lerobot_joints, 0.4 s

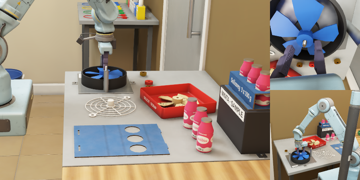R joints -30 35 7 111 -17 39 29, 449 274 76, -1 0 -100, -3 100 0, 45. Torso joints 516. Base. Camera 319 -1387 572, 14 93 -34, 99 -14 4
{"j1.pos": -30.0, "j2.pos": 35.3, "j3.pos": 6.8, "j4.pos": 111.3, "j5.pos": -16.6, "j6.pos": 39.3, "j7.pos": 28.9, "grip.pos": 62, "t1.pos": 516.4, "forward.pos": 0.0, "left.pos": 0.0, "turn_left.pos": 0.0}

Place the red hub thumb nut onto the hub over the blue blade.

{"j1.pos": -20.4, "j2.pos": 37.2, "j3.pos": 14.3, "j4.pos": 101.5, "j5.pos": -25.5, "j6.pos": 50.1, "j7.pos": -1.2, "grip.pos": 62, "t1.pos": 516.3, "forward.pos": 0.0, "left.pos": 0.0, "turn_left.pos": 0.0}
